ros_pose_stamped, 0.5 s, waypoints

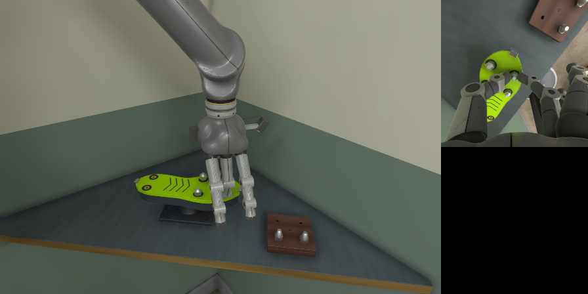R 558 123 104, 0 0 -100, -32 -95 0, 12, tips 0 -20 175, 30 108 169, 0 16 178, -30 108 170. Base. Camera 293 -289 461, 48 75 -47, 84 -54 -1
pose: {position: {x: 0.5578, y: 0.1234, z: 0.1036}, orientation: {x: -0.987, y: 0.160, z: 0.000, w: 0.002}}
gripper: {position: 0.0124}
thumb: {thumb_x: 0.0000, thumb_y: -0.0196, thumb_z: 0.1751}
index: {index_x: 0.0303, index_y: 0.1076, index_z: 0.1693}
middle: {middle_x: 0.0000, middle_y: 0.0162, middle_z: 0.1778}
ring: {ring_x: -0.0303, ring_y: 0.1076, ring_z: 0.1695}
base: {forward: 0.0000, left: 0.0000, turn_left: 0.000}

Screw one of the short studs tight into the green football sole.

pose: {position: {x: 0.5574, y: 0.1240, z: 0.1028}, orientation: {x: -0.779, y: 0.627, z: 0.002, w: -0.001}}
gripper: {position: 0.0000}
thumb: {thumb_x: 0.0000, thumb_y: -0.0181, thumb_z: 0.1748}
index: {index_x: 0.0303, index_y: 0.1083, index_z: 0.1695}
middle: {middle_x: 0.0000, middle_y: 0.0102, middle_z: 0.1763}
ring: {ring_x: -0.0303, ring_y: 0.1073, ring_z: 0.1697}
base: {forward: 0.0002, left: 0.0000, turn_left: 0.000}
